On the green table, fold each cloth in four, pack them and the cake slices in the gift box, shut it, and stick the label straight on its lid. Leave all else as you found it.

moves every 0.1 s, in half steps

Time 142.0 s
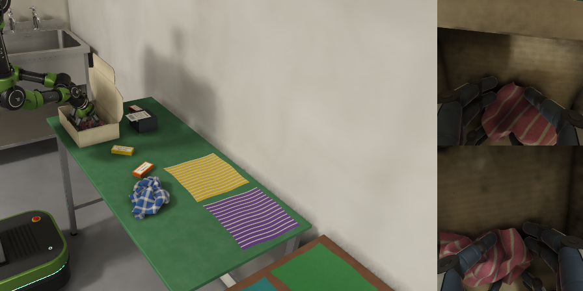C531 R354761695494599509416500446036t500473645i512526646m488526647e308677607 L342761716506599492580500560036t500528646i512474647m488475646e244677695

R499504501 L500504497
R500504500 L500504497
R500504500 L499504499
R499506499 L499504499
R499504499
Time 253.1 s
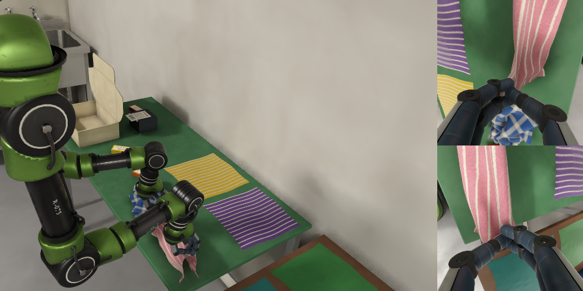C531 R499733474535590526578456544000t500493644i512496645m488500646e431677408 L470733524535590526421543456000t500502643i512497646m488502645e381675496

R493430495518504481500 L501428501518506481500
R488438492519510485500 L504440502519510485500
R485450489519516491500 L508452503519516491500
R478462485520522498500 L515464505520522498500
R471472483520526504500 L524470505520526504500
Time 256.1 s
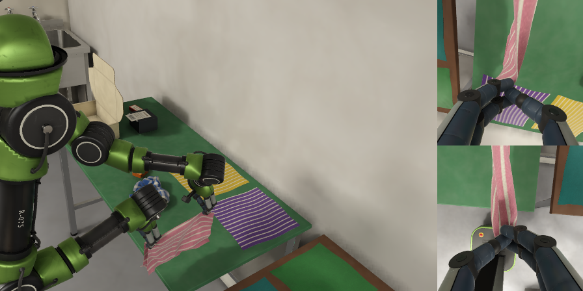C531 R469719465519597513571496430000t500493644i512496645m488499646e408674385 L510719506519597513429504571000t500501643i512497647m488502645e425651489

R484498512495528518500 L523496471495528518500
R488500511498524515500 L518498475497524514500
R490500509497518511500 L514498479497518511500
R491500505498510507500 L506498489498512507500
R494498503
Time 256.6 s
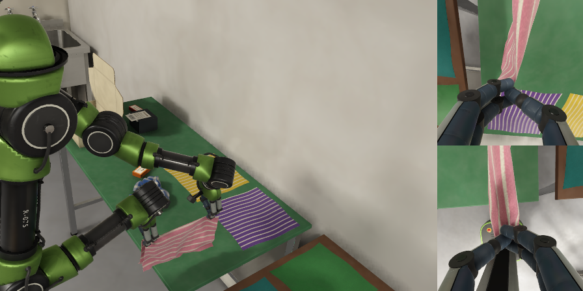C531 R467719467512599509560500420000t500493644i512496645m488500646e410675387 L513719501511599509440499580000t500501643i512497647m488502645e434641487

hold
hold
hold
hold
hold
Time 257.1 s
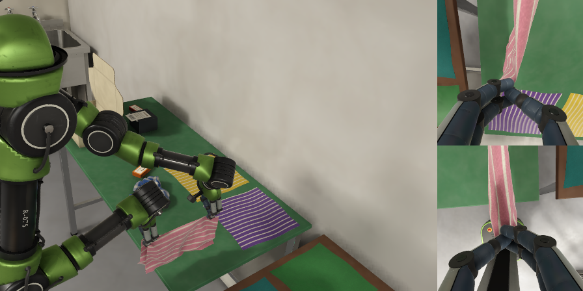C531 R467719467511599509560500420000t500493644i512496645m488500646e410675387 L513719502511599509440499580000t500501643i512497647m488502645e434640487

L496498501
hold
hold
hold
hold
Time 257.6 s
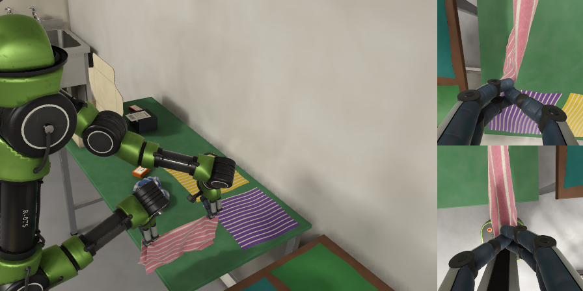C531 R467719467512599509560500420000t500493644i512496645m488500646e410675387 L513719502511599509440499580000t500501643i512497647m488502645e434641487

B504500500
B515500500
B528500500
B537500499
B539500499
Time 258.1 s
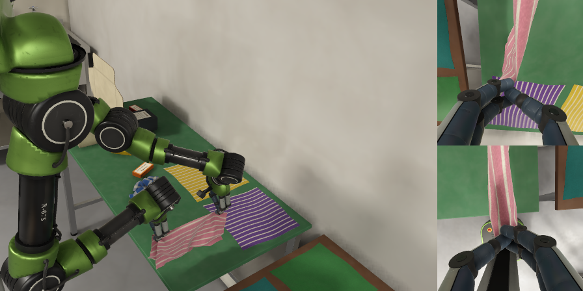C531 R474719472512599509560500420000t500493644i512496645m488500646e419675393 L520718507512599509441499580000t500501643i512497647m488502645e443640493

B535500500
B525500500
B511500500
hold
hold
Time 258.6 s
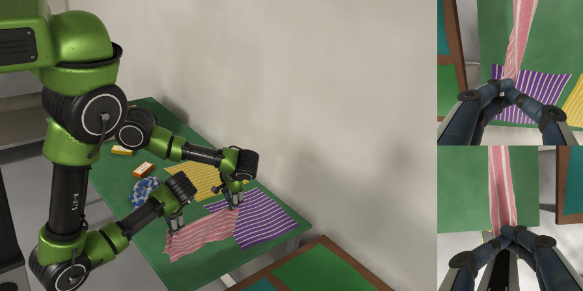C531 R484719480511599509560500420000t500493644i512496645m488500646e427675399 L531720515511599509440499580000t500501643i512497647m488502645e450642499

hold
hold
hold
hold
hold
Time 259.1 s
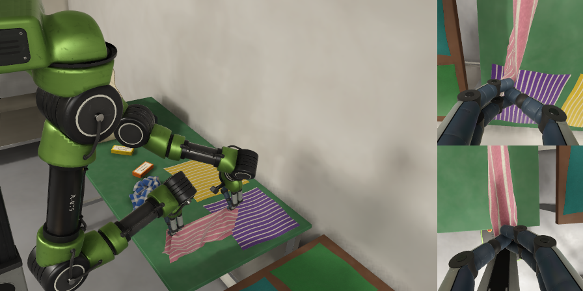C531 R484720480511599509560500420000t500493644i512496645m488500646e427675399 L531720515511599509440499580000t500501643i512497647m488502645e451640499

hold
hold
hold
hold
hold
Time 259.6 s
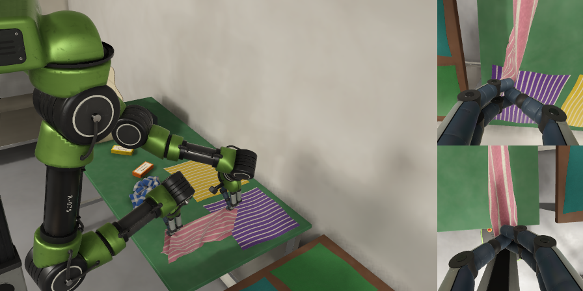C531 R483719479512599509560500420000t500493644i512496645m488500646e427675399 L530719514511599509441499580000t500501643i512497647m488502645e451641499

R503506500497500500500 L503508500497500500500
R503514497494500500500 L502516496494500500500
R500524500490502501500 L499524499490500498500
R494532505487502501500 L491532505487500498500
R487536515486502499500 L485534516487500498500
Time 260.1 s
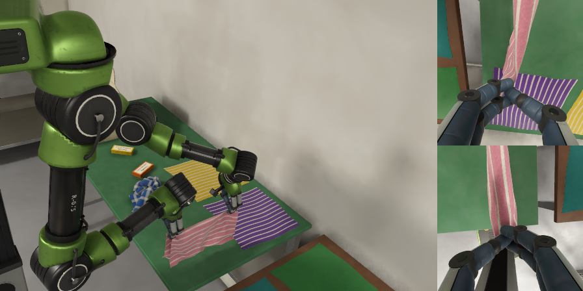C531 R484723479511599504560497420000t500493644i512496645m488500646e429675400 L531723514511599504441503580000t500501643i512497647m488502645e453639500

R481536523487502498500 L479534525487500498500
R477534529489500497500 L477534529487502498500
R476534530489500497500 L476532530487502498500
R476534530489500497500 L475532529487502498500
R476534530489502497500 L475532529489500497500
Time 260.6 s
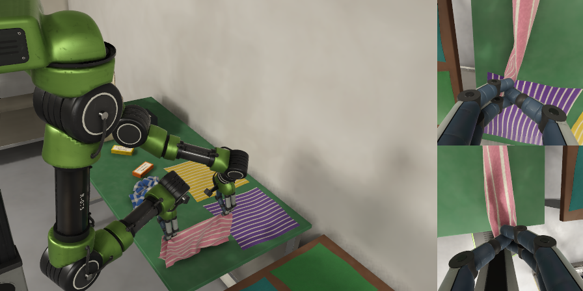C531 R480731485513599494559487420000t500493644i512496645m488500646e434676402 L526731520512599494441512580000t500501643i512497647m488502645e448644505

R476532530489500497500 L476534527489500497500
R476532527490500498500 L476534530489500497500
R476532527490500498500 L476532530489500497500
R477534529490500498500 L476532530490500498500i500519489
R476534530492502497500 L476532527492500497500
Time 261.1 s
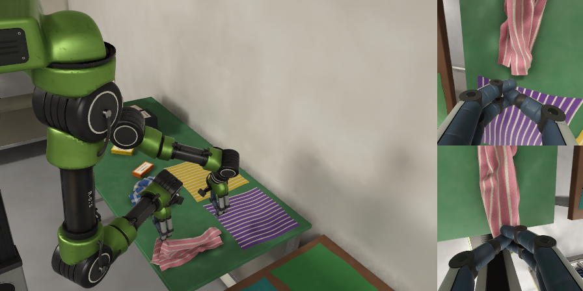C531 R475739491515598486558480421000t500493644i512496645m488500646e438677407 L522739526514598486442520579000t500499642i512500645m488503645e444648510

R476532530492502497500 L477532529492500497500
R476532527492500497500 L475534529492502497500t500494498i500505498m500503498
R476532527493500498500 L475532529492500497500
R476534527493500498500 L475532529492500497500t500495498i500504497m500502498
R476532530 L475532529494500497500t500501501i500501499m500499500
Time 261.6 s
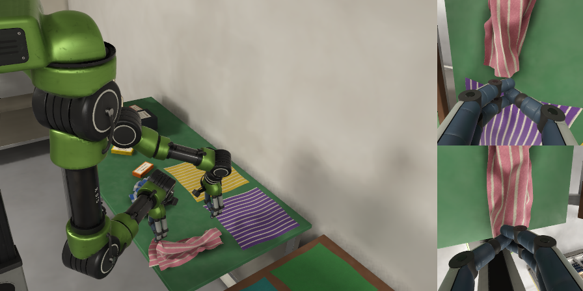C531 R471745496517597480558474422000t500493644i512496645m488500646e442677413 L518745531516597481442525578000t500500643i512498646m488500645e441651514

R476532530496500498500 L475532529494500497500t500502500i500500499m500498500
R477532529496500498500 L475532529i500501499m500499500
R476532527494500497500 L475532529494500497500t500504501i500500499m500498501
R476532527 L475532529t500503501m500498501
R477532529494500497500 L475530529494500497500
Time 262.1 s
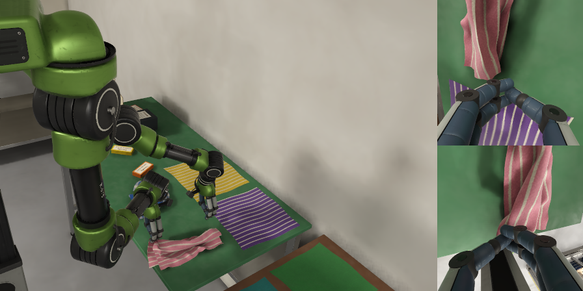C531 R466753503518595476557470424000t500493644i512496645m488500646e444677420 L513753538518596477443530577000t500502643i512496646m488499646e440651519

R476532530494500497500 L477530529494500497500m500497500
R476530530494500497500 L476530530493500495500t500503501
R476528530494500497500 L476526530493500495500t500504501i500500501m500497501
R478522526 L475520526m500497501
R481516520 L479512519
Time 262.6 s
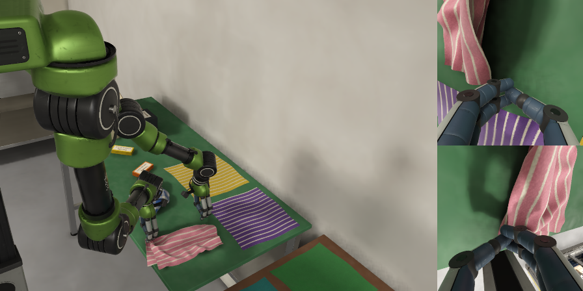C531 R462759509520594472556466425000t500493644i512496645m488500646e445676429 L509759544520594472444534575000t500502642i512496646m488498645e442648524

L485504511t500504501m500496501
R493504504 Lt500504501i500499500
hold
Lt500504501m500495502
Lt500505501
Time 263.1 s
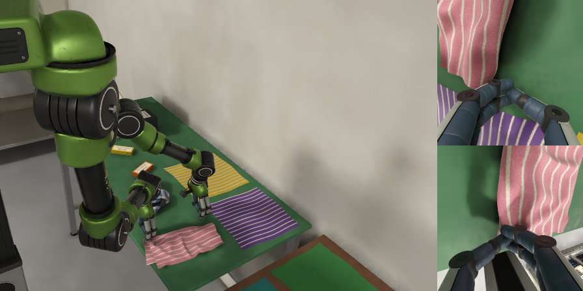C531 R461760510520594473556466425000t500493644i512496645m488500646e445676431 L507760545520594472444534575000t500503642i512497646m488498645e441649525

hold
hold
hold
Lt500497498i500503498m500503498
Rt500524485 Lt500491496i500507496m500508496
Rt500515491i500493494m500489493 Lt500498498i500500498m500502498
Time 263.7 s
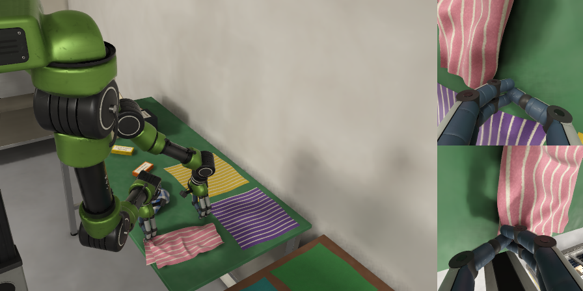C531 R461760510520594473556466425000t500493644i512496645m488500646e445676431 L507760545520594472444534575000t500504641i512497645m488497645e441649525

Rt500497499i500512500m500508499 Lt500513502i500487501m500488501
Rt500484501i500521501m500517500 Lt500523503i500480502m500479502
Rt500481503m500517501 Li500480502
Rt500482502i500519502m500520501 Lt500512502i500488501
Rt500493501m500512501 Lt500503501
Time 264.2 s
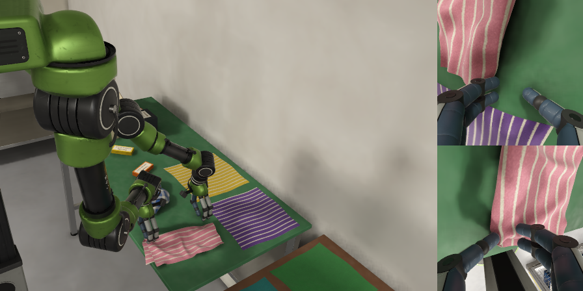C531 R461760510520594473556466425027t500475645i512519646m488520646e445676431 L507760545520594472444534575033t500526645i512477647m488477647e441649525

Rt500499500i500507501m500506500
hold
Lt500499500m500501500
Li500501500
hold
hold
Lt500499501
hold
hold
Lt500499500
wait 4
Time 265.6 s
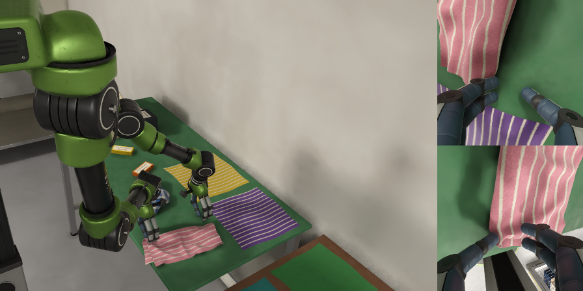C531 R461760510520594473556466425030t500476645i512523647m488523646e445676431 L507760545520594472444534575030t500524646i512477647m488477647e441649525

R501482499t500495500i500505500m500505500 L494482505t500504500i500497500m500497500
R504462496t500494500i500506500m500506500 L490462512t500506500i500494500m500494500
R510436493 L481436520
R516418488502496496500 L476416522500502500500
R526416484505484490500 L477418516499506499500
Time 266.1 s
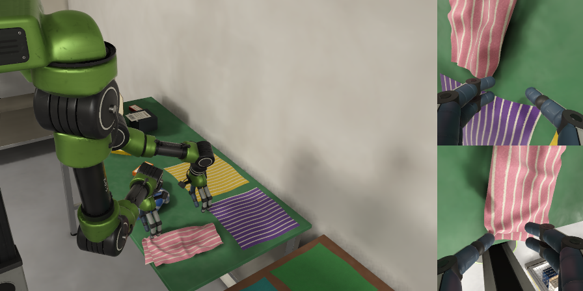C531 R463749510522594474557466425042t500470645i512528647m488528646e445677428 L505750549520594473444534576042t500530646i512471647m488471647e429659522

R536422480508470485500 L478430509500512497500
R549432477511460482500 L479442500499514496500
R558438474512458481500 L479448498499516496500
R561446472511458479500 L477454499499516496500
R559454473511458479500 L476460500500516497500
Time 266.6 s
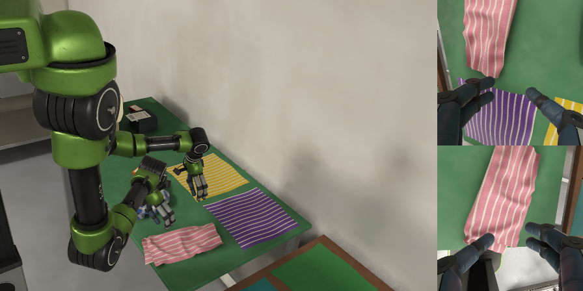C531 R473737506537592488570464439042t500470645i512529647m488529646e443677417 L501739549520593470452536580042t500530646i512471647m488471647e419666520

R555462471509456478500 L474466502500516497500
R552468471509456478500 L474470505500516497500
R551472470508456476500 L474474507500516497500
R551476470508458476500 L474476510500516497500
R552478471509458478500 L471478510500516497500
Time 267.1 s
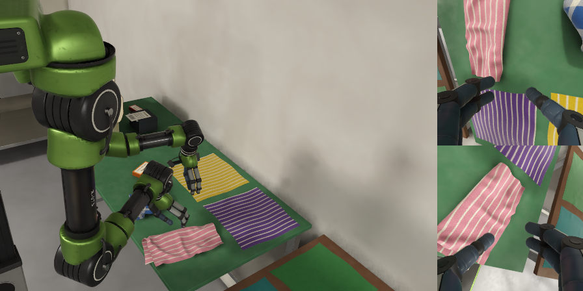C531 R485730500552585509580456460042t500470645i512529647m488529646e440677407 L496733551518593468463537585042t500530646i512471647m488471647e413669519

R552480471509458478500 L471478510499514496500
R549482474508458476500 L473480509499514496500
R548486475508456476500 L476482506500516497500
R546488479507456475500 L477482505500516497500
R545492481505458476500 L477482505500516497500
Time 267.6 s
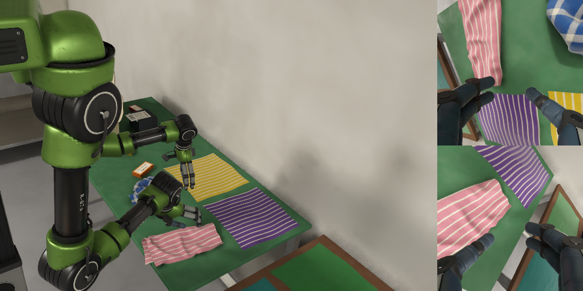C531 R497726495558574534581443485042t500470645i512529647m488529646e434676400 L490728552517592466475538589042t500530646i512471647m488471647e408671518

R545494484505458476500 L477484507500516497500
R543494485504458475500 L478484506503516497500
R542494486505458473500 L479486503503516497500
R539494486504458475500 L480486502502516496500
R536494486505458476500 L482486501500516497500
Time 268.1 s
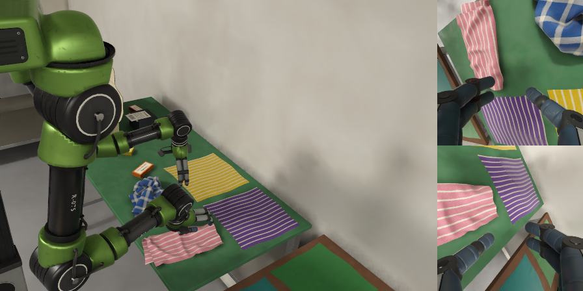C531 R507725493556562555570429507042t500470645i512529647m488529646e429675400 L486725554515592465486537592042t500530646i512471647m488471647e404672517

R536494486504458475500 L482488498500516497500
R533494486504458475500 L485490495501516499500
R532494487503458473500 L486490494503516497500
R530494486501458475500 L489490491503516497500
R529494487500458473500 L488490490503516497500
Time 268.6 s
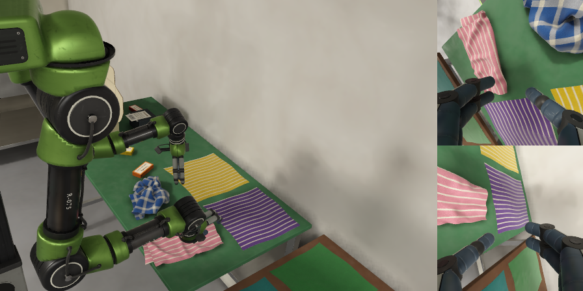C531 R514723490546551573551418524042t500470645i512529647m488529646e427675403 L483723553512593464498536593042t500530646i512471647m488471647e401673516

R528492486500460473500 L488492490502514496500
R526492487500460473500 L486492491502514496500
R523492490500460473500 L486492491502516496500
R517494492500458473500 L488492492503516497500
R512494495500458473500 L489494491503516497500
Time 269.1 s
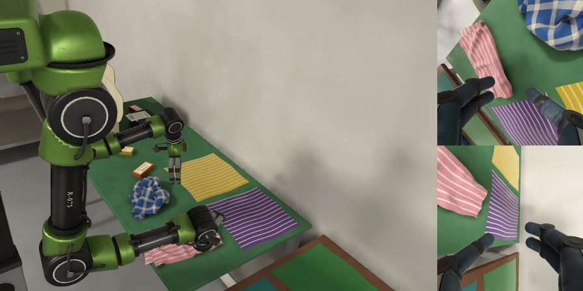C531 R519722489531543585525410536042t500470645i512529647m488529646e429676408 L481722551510593465510534593042t500530646i512471647m488471647e397674514

R507494496497458473500 L489494491503516497500
R502494496497460473500 L491494490504516496500
R500494497496460471500 L492494488504516496500
R500494497496460471500 L492494488504516496500
R501494499496460471500 L494494487503514497500
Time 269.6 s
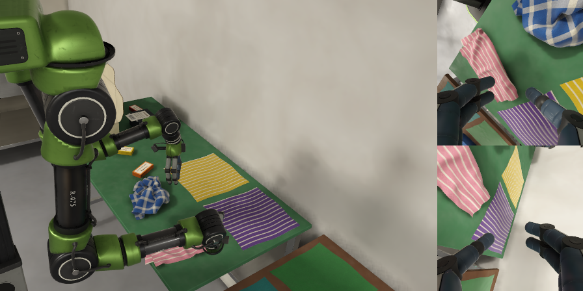C531 R519721488513540591494409541042t500470645i512529647m488529646e432677410 L479721549509594466521531593042t500530646i512471647m488471647e395675513

R501496499494460473500 L495494486503516497500
R501496499494460473500 L496496487504516499500
R501496499494460473500 L496498487506516497500
R501496499496460471500 L496498487506516497500
R499498501494460473500 L496498484504514496500
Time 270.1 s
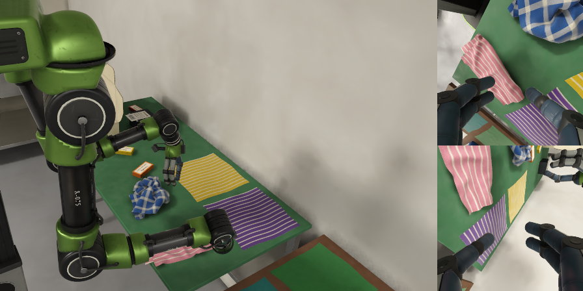C531 R519720488494543590464415538042t500470645i512529647m488529646e436677412 L479720546506595469532528590042t500530646i512471647m488471647e393676511

R499498501493462471500 L498498486504514496500
R498498504490462471500 L499498484504514496500
R497498506490462471500 L499498484506516497500
R495496507490462471500 L501498483506516497500
R495496507490462471500 L501500483506516497500
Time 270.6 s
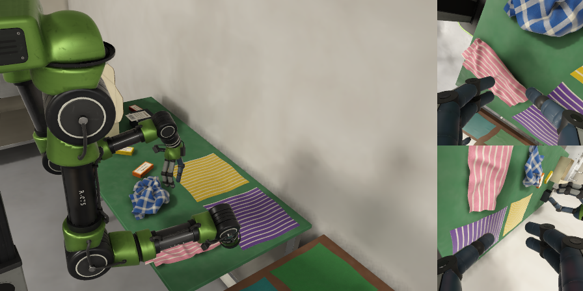C531 R519720489479552583438427530042t500470645i512529647m488529646e440677414 L479720543505596472543523587042t500530646i512471647m488471647e391676509

R495496507490462471500 L501500483506514497500
R494498508490460471500 L501500483506516497500
R492498510490462471500 L502498482504516496500
R491496508487462471500 L502498482504516496500
R490496509487462471500 L504498480506514497500
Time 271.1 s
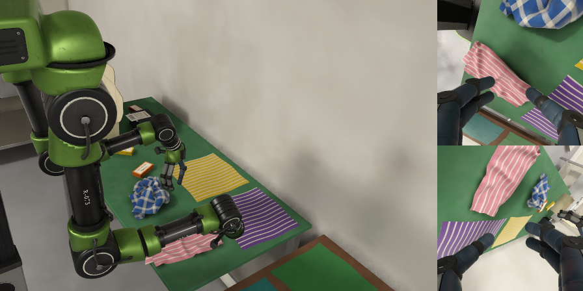C531 R518720491469564571418445514042t500470645i512529647m488529646e443677415 L480720540504597475553519583042t500530646i512471647m488471647e389677508

R485498508487462471500 L502500479506514497500
R484498509487464471500 L502500479507514496500
R483498508484464471500 L502502479507514496500
R481498509484464471500 L502500479507514496500
R481498509484464471500 L504500480506516497500
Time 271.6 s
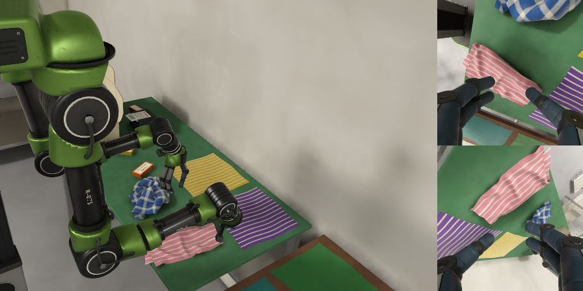C531 R514721493467578554407464495042t500470645i512529647m488529646e443677415 L481721535504598480562514577042t500530646i512471647m488471647e387677507

R480500510486464472500 L504500480506514497500
R478500512484464471500 L507502480507514496500
R477500513483464472500 L507502480507514496500
R475500514481464471500 L505502482509514498500
R475500514481464471500 L504502480509514498500
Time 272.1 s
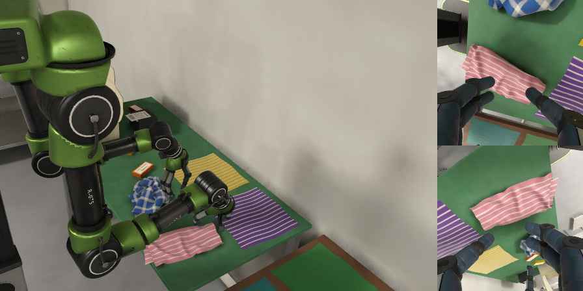C531 R510721495473590535405482473042t500470645i512529647m488529646e443677415 L482721532504599485570508571042t500530646i512471647m488471647e385677506

R475500514481464471500 L504502480507514496500
R477500516481466471500 L504500480507514496500
R477498516480466472500 L505500482507514496500
R477498516480466472500 L505498479509514498500
R478498515480468472500 L505500479509514498500
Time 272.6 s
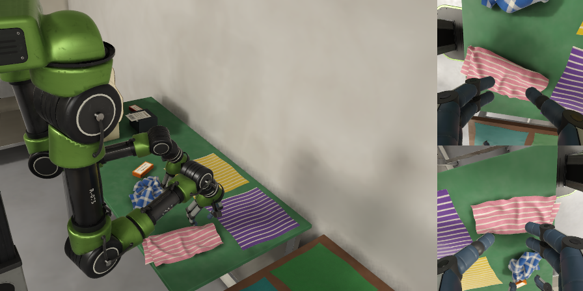C531 R506721498486598516413496451042t500470645i512529647m488529646e443677415 L484721528504599490577503564042t500530646i512471647m488471647e384677505

R481498512483472475500 L504498480507512496500
R485498508487478482500 L502500485506510497500
R490498504491486490500
R494498503496494496500
hold
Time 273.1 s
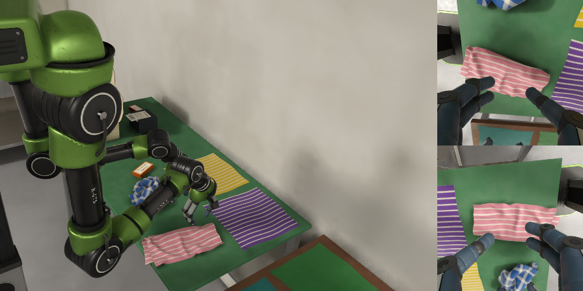C531 R504721499495600507420500441042t500470645i512529647m488529646e443677415 L485721526505600493580500559042t500530646i512471647m488471647e383677504

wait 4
L499498499
L500498497
hold
hold
hold
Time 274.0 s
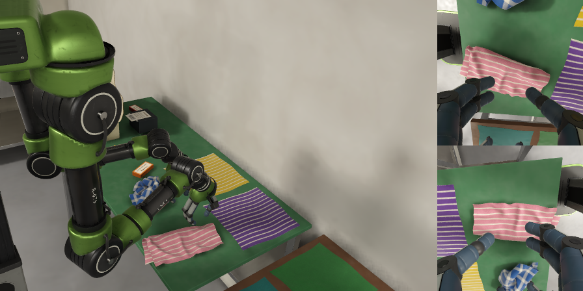C531 R504721499495600507420500441042t500470645i512529647m488529646e443677415 L485721525505600493580500559042t500530646i512471647m488471647e383677504

R494510500t500499500i500502500m500502500 L497510497500502500500t500502500i500499500m500499500
R490522501500502500500 L496522496
R483540502500506500500 L496540493499506499500t500501500
R479554503501508501500 L498552491499508499500
R477562505503508500500 L498562491499508499500
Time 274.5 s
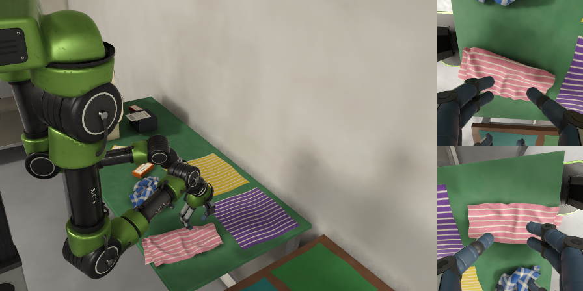C531 R501728500495600507418500443045t500469645i512530647m488530646e442677414 L485728524505600492582500557045t500532646i512470647m488470647e382677504

R474564505503510500500 L498564491499508499500
R477566505503510500500 L498564491499510499500
R477566505501510501500 L496564490499510499500
R477566505501508501500 L495566491499510499500
R477566505500508500500 L495566491499508499500
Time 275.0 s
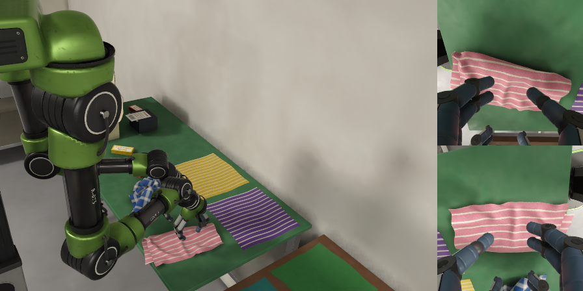C531 R497743501495599509414500449045t500469645i512530647m488530646e441677413 L484743523505599491586500551045t500532646i512470647m488470647e382677504

R478566506500506500500 L495566491499506499500
R478566506500506500500 L496566490500506500500
R483566505501506499500 L496566490500506500500
R487566504501506499500 L496566493501506499500
R493556501 L496556496
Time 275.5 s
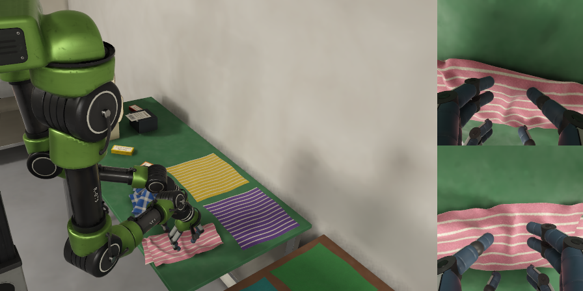C531 R494756502495599509412500452045t500469645i512530647m488530646e443677415 L484756521504599491588501547045t500532646i512470647m488470647e384677504

R494544500 L496544498
R496526498 L497526500
hold
L499502499
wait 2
R500500500 L499500499
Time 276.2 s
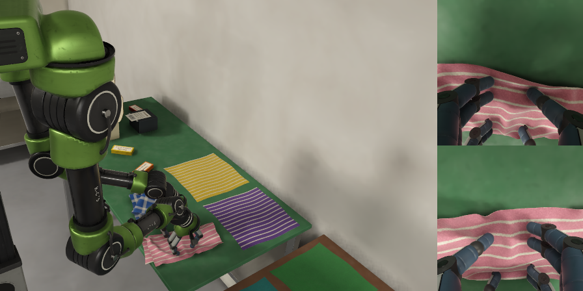C531 R493762503495599509412500453045t500469645i512530647m488530646e443677416 L483762521505599491588500547045t500532646i512470647m488470647e385677505

R500502500 L499502499
R499504501 L499504499
R497506500 L499506499
R497506500 Li500499500
hold
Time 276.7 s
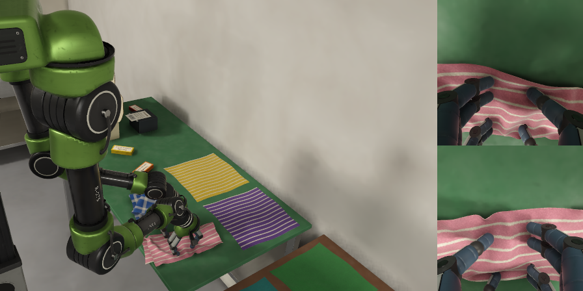C531 R493762503495599509412500453045t500469645i512530646m488530646e444677417 L484762521505599491588500547044t500531646i512470647m488470647e385677505

hold
L499504499i500499500
hold
R499504499 Lt500501500i500499500
Li500499500
Ri500501501
L497504500t500501500
hold
Rt500504500i500497501m500497500 Lt500496500i500503500m500505499
Ri500496500m500496500 Li500504500m500506499
Rt500504500 Lt500495500
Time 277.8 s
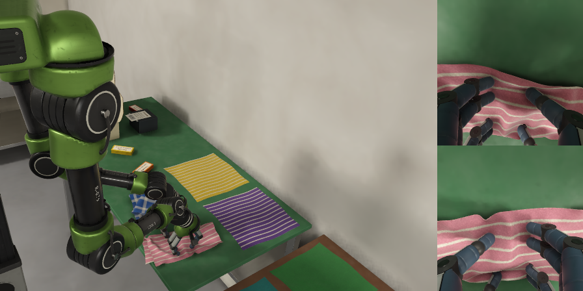C531 R493762503495599509412500453041t500472645i512529646m488529646e444677417 L484762521505599491588500547040t500529645i512471646m488473646e385677505

Rt500504500i500496500m500496500 Lt500495500i500504500m500505500
Rt500504501i500496501m500496501 L497504500t500496500i500504500m500504500
Rt500504501m500496501 Lt500496500m500504500
Rt500505500i500497501m500496500 Lt500496500i500503501m500504500
Rt500506500i500496501m500494500 Lt500496500i500503501m500504500
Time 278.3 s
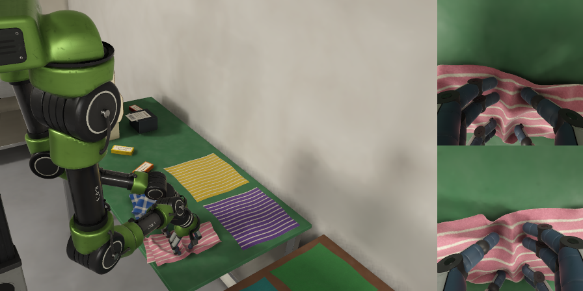C531 R493762503495599509412500453030t500477646i512525646m488523647e444677417 L484763521505599491588500547029t500523645i512475646m488479646e386677505

Rt500506500m500494500 L499504499t500496500i500503501m500504500
Rt500506500i500496501m500495500 Lt500496500i500504500m500504500
Rt500506500i500496501m500494500 Lt500496500i500504500m500504500
Rt500506500i500496501m500494500 Lt500496500m500504500
Rt500506500i500495501m500494500 Lt500496500i500503501m500504500
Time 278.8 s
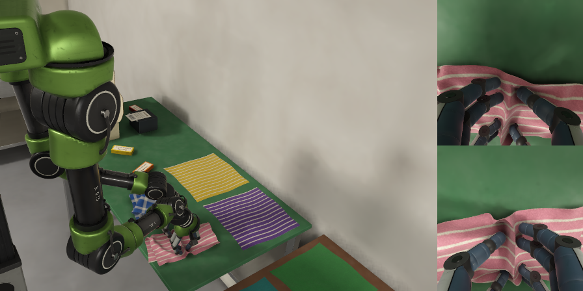C531 R493762503495599509412500453014t500486646i512519646m488515647e444677417 L484763521505599491588500547018t500517645i512479646m488485646e386677505

Rt500506499i500495500m500494499 Lt500496500i500503501m500504500
Rt500506499i500495500m500494499 Lt500496500i500503501m500504500
Rt500506500i500496500m500495500 Lt500496500i500504500m500504500
Ri500496500m500495500 Lt500495500m500505500
Rt500505500i500497501m500495500 Lt500495500i500504501m500505500
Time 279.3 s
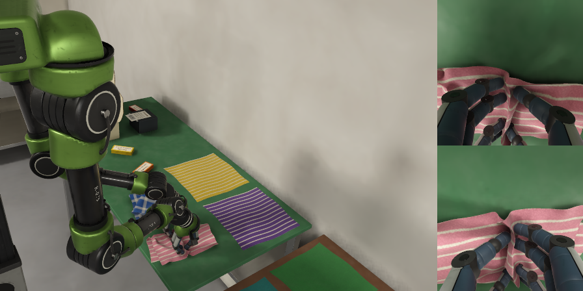C531 R493762503495599509412500453001t500493646i512513646m488509647e444677417 L484763521505599491588500547008t500512645i512484646m488490647e386677505

Rt500501499i500496500m500493499 Lt500495500m500505500
R497506497i500495500m500492499 Lt500495500i500503501m500505500
Rt500508496i500496498m500493497 L496506498t500495500i500504501m500506500
Rt500520490i500489495m500486493 Lt500494499i500504500m500506499
R500504497t500529483i500482491m500479488 Lt500498499i500505500m500507499
